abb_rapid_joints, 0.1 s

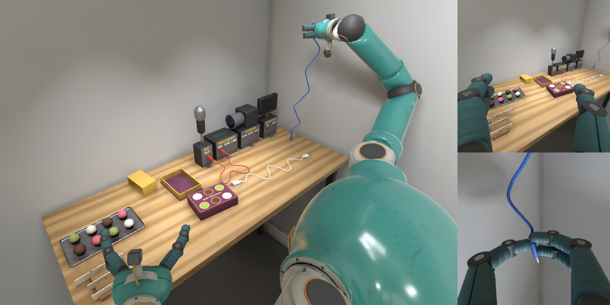R joints 111 117 -30 114 55 -96 -40, 426 -539 513, 74 -65 -16, 66 75 -4, 3, tips 0 -13 129, 12 4 131, -12 11 132. L joints -53 64 80 144 -4 21 -172, 358 301 257, 77 -63 -7, -64 -77 -8, 126, tips 0 75 145, 12 -74 147, -12 -74 147. Torso joints 386. Base. Camera 1 481 669, 54 -66 -53, -78 -62 -2
T_ROB_R: MoveAbsJ [111.4,116.7,-30.3,114.4,55.4,-95.7,-40.1], vmax, fine, tool0;
T_ROB_R: g_MoveTo 3.4;
T_ROB_R: Set_thumb [0.0,-12.9,129.4];
T_ROB_R: Set_index [11.5,4.4,131.5];
T_ROB_R: Set_middle [-11.5,10.7,131.7];
T_ROB_L: MoveAbsJ [-53.0,64.1,79.7,143.8,-4.4,20.6,-172.2], vmax, fine, tool0;
T_ROB_L: g_MoveTo 126.1;
T_ROB_L: Set_thumb [0.0,75.2,145.4];
T_ROB_L: Set_index [11.5,-74.1,146.5];
T_ROB_L: Set_middle [-11.5,-74.1,146.5];
Set_torso [386.0];
Set_base [0.0,0.0,0.0];

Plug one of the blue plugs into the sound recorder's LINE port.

T_ROB_R: MoveAbsJ [111.9,117.6,-36.1,108.8,55.7,-92.1,-42.7], vmax, fine, tool0;
T_ROB_R: g_MoveTo 0.0;
T_ROB_R: Set_thumb [0.0,-6.9,126.5];
T_ROB_R: Set_index [11.5,-1.6,128.5];
T_ROB_R: Set_middle [-11.5,3.7,127.7];
T_ROB_L: MoveAbsJ [-53.0,64.0,79.9,143.8,-4.3,20.6,-172.1], vmax, fine, tool0;
Set_base [-0.1,0.0,0.0];
